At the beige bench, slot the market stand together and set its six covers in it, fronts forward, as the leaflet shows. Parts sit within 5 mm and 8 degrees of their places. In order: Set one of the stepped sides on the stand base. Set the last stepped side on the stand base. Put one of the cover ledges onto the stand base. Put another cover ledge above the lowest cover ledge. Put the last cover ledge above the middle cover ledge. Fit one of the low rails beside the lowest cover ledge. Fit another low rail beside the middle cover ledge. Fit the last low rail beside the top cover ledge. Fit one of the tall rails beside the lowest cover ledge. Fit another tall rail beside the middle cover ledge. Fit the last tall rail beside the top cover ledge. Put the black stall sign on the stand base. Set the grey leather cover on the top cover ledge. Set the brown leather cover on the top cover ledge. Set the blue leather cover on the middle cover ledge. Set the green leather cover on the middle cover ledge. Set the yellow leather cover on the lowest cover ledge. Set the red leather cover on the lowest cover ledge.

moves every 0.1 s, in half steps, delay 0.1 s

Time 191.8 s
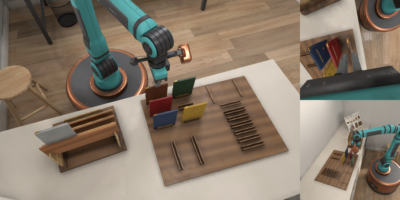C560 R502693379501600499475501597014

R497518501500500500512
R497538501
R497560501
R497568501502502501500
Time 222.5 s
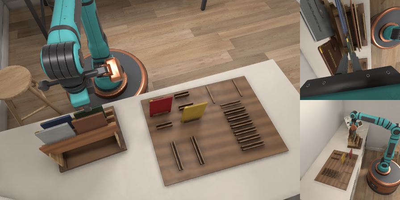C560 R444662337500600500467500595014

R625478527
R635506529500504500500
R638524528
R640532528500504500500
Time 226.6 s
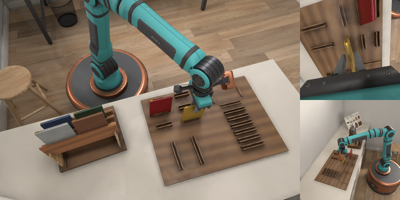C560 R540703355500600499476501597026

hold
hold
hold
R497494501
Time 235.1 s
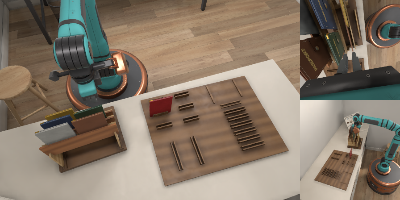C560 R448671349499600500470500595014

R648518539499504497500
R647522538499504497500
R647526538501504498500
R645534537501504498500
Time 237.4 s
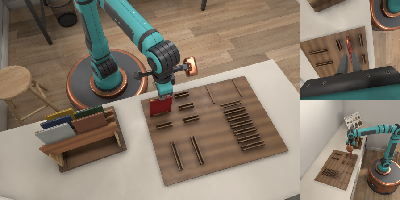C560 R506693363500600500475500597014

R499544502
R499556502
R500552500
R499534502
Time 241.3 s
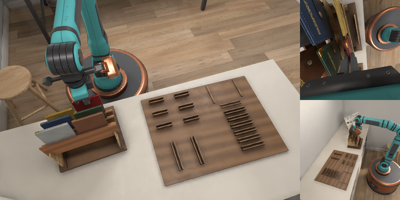C560 R437678350500600500468500595006

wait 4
R501496503
hold
hold
R501500503
R502506501
R500510500501498503500
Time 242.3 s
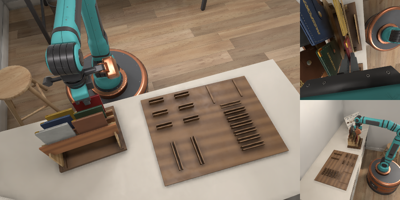C560 R437679350500600500468500595006

R500512500
R500512500
R499512502500500500500
R499512502
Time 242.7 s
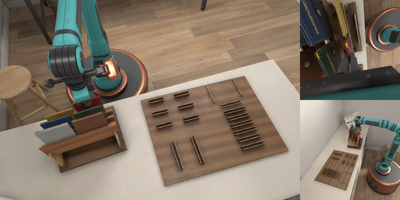C560 R437681350499600500467500594006

R499514502
R501514503
R501514503
R501512503
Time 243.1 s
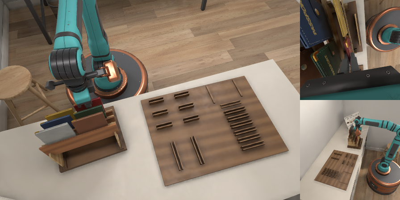C560 R437683349500600500467500594006

R499512502
R499512502
hold
hold
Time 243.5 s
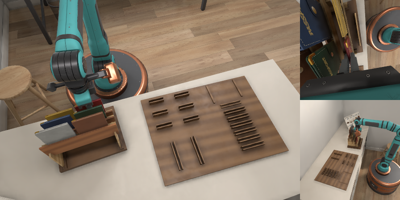C560 R437686350500600500467500594006

hold
hold
R499498502500500500510
R499498502500500500508
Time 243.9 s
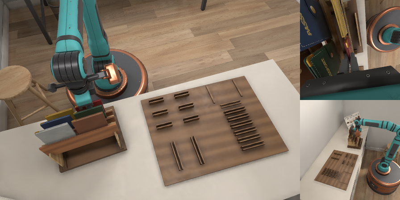C560 R437686350500600500467500594008

hold
hold
R501492503
R501474503
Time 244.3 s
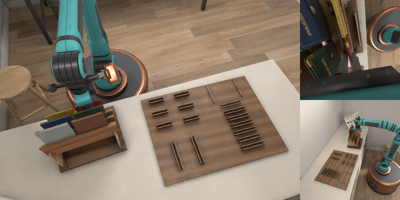C560 R437686349500600500467500594014

R500448504
R497416507
R491394518
R478384532
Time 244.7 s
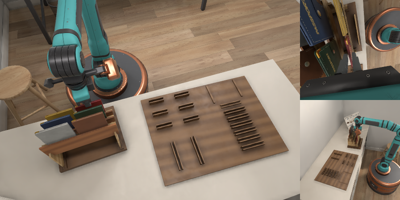C560 R437678350500600500467500594014

R466388551
R452402571
R443418587
R437432597
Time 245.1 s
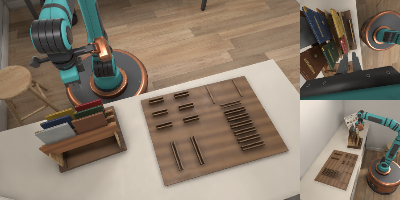C560 R432661358500600500467500594014

R433446600500502500500
R435468597
R444490585
R457516563
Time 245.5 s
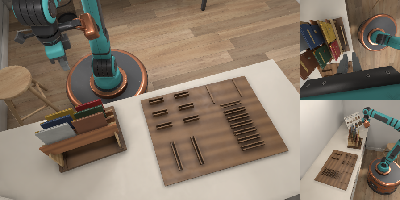C560 R422653373500600500467500595014

R473530539
R485528520
hold
hold
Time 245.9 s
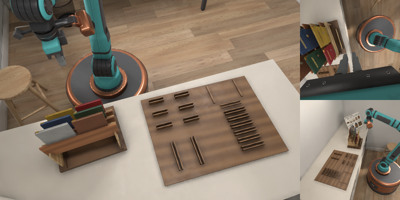C560 R417657379500600500468500595014

hold
hold
hold
hold
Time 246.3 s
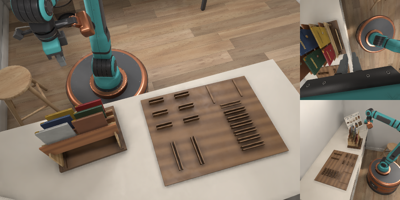C560 R417658379500600500468500595014

hold
hold
hold
hold
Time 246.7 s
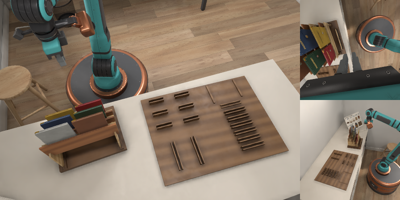C560 R417658379500600500468500595014

done
